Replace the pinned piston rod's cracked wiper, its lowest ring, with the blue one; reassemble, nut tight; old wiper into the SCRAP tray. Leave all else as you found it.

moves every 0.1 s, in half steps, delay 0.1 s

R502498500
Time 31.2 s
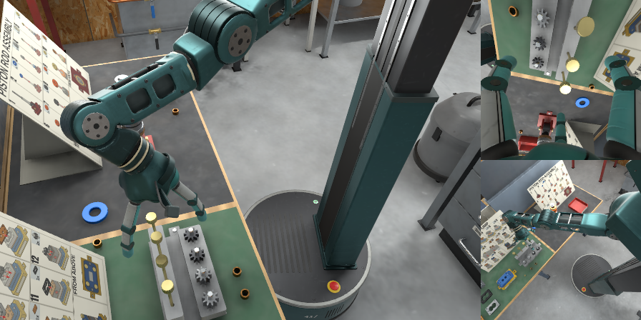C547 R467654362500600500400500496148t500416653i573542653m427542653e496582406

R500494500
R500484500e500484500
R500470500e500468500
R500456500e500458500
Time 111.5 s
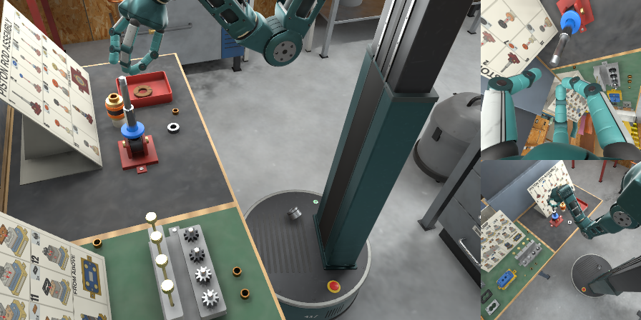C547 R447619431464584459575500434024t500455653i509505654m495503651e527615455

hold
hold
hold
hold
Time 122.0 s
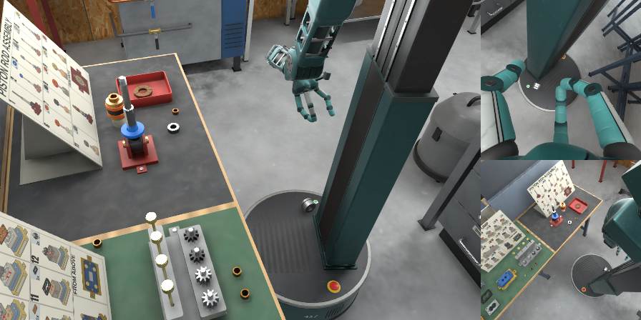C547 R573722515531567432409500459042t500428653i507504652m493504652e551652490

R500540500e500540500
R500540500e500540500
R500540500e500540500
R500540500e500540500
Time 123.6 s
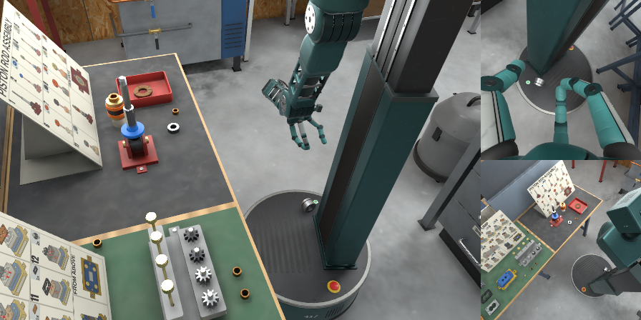C547 R573758515531567432409500459042t500428653i507504652m493504652e551689490

R500542498e500542500
R500540500e500542500
R500540500e500542500
R500540500e500542500
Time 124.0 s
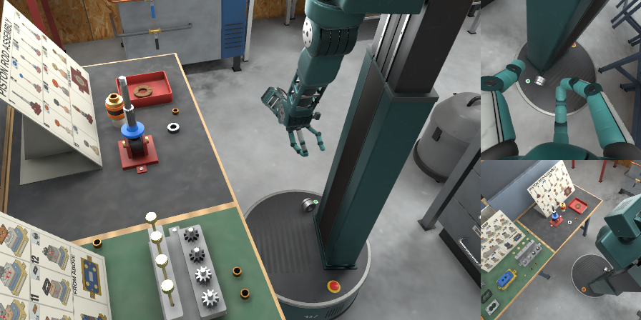C547 R573766515531567432409500459042t500428653i507504652m493504652e551695490

R500540500e500542500
R500540500e500542500
R500542500e500542500
R500542500e500542500
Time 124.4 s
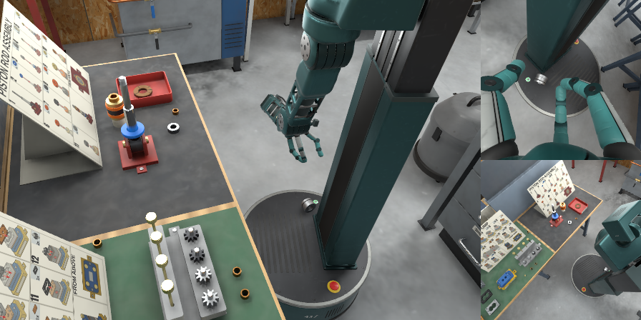C547 R573774515531567432409500459042t500428653i507504652m493504652e551704490

R500538500e500542498
R500532500e501542496
R500526500e501538494
R500520500e501528496
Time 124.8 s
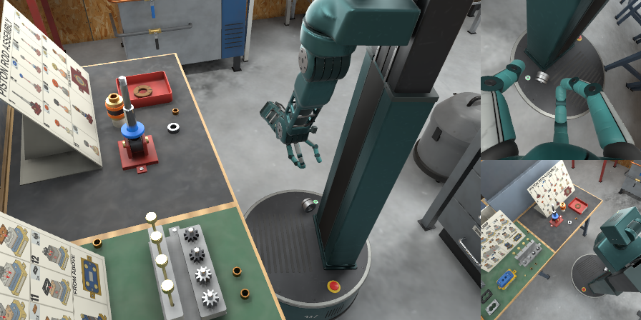C547 R573783515531567432409500459042t500428653i507504652m493504652e551715489

R500512500e500514500
R500506500e500504502
hold
hold
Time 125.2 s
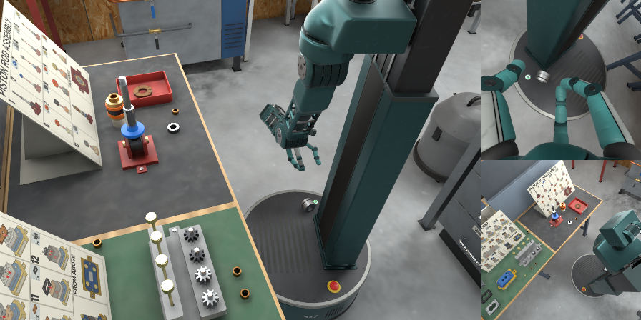C547 R573785515531567432409500459042t500428653i507504652m493504652e552717488

hold
R500504500
R500512500e500512500
R500526500e500528500
R500538500e500540500
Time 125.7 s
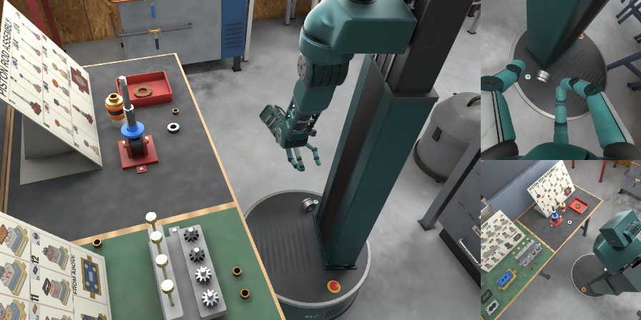C547 R573786515531567432409500459042t500428653i507504652m493504652e551718489

R500548500e499542504
R500552500e498540508
R500548500e499540506
R500542500e500540502
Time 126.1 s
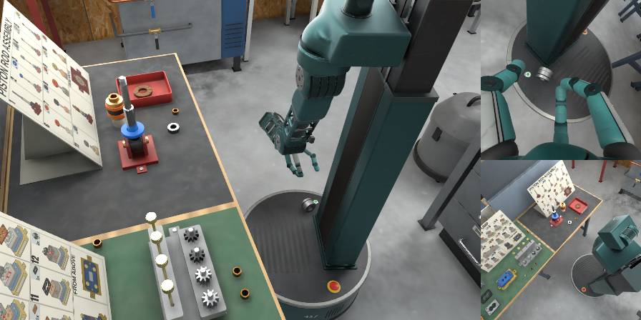C547 R573797515531567432409500459042t500428653i507504652m493504652e551728490

R500542500e500542500
R500542500e500542498
R500540500e500544498
R500540500e500544498
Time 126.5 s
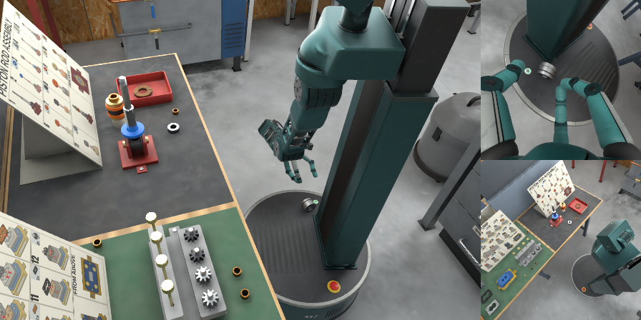C547 R573806515531567432409500459042t500428653i507504652m493504652e551737490

R500544498e500542500
R500542498e500542500
R500540500e500542500
R500534500e501544496
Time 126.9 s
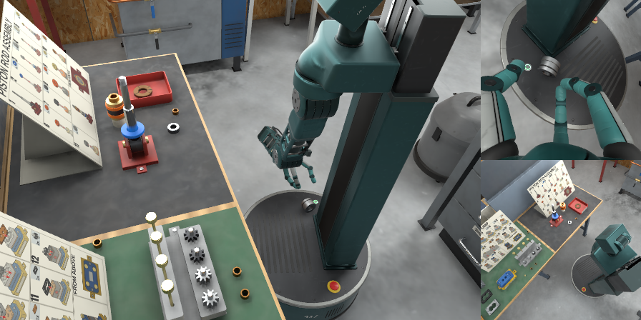C547 R573815515531567432409500459042t500428653i507504652m493504652e551746490

R500524500e502538492
Re501522494
hold
hold
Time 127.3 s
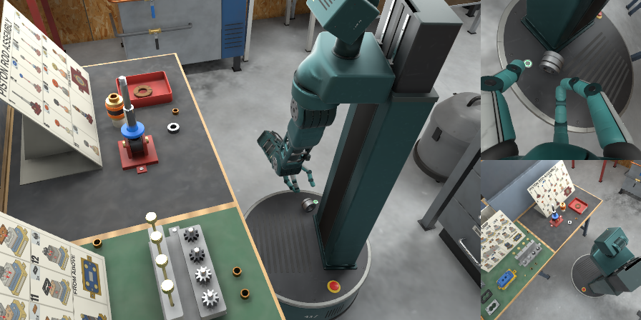C547 R573819515531567432409500459042t500428653i507504652m493504652e552751488

hold
hold
R499508494496500499500
R501518486494500499500
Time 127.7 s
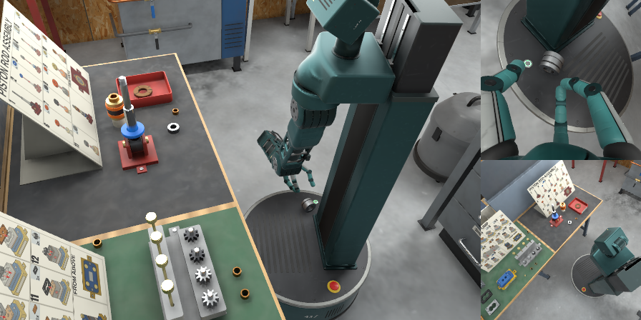C547 R573819515531567432409500459042t500428653i507504652m493504652e552751488

R501530478493498496500
R502536472493498496500
R507532469495498497500
R510528471
